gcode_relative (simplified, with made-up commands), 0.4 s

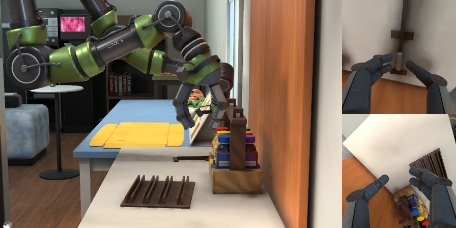R 513 -301 223, -1 2 -100, -87 50 2, 41, tips 0 -30 146, 12 28 147, -12 28 147. L 604 282 47, 6 -8 -100, -10 99 -8, 26, tips 0 22 146, 12 -21 147, -12 -21 146. Base. Camera 475 -1487 425, -2 99 -15, 100 2 0

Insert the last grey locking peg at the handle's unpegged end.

T1 G91 G1 X0.0 Y0.0 Z0.0 A0.0 B0.0 C0.0 S41.1
T2 G91 G1 X-0.3 Y0.0 Z-12.4 A0.0 B0.2 C0.0 S25.6
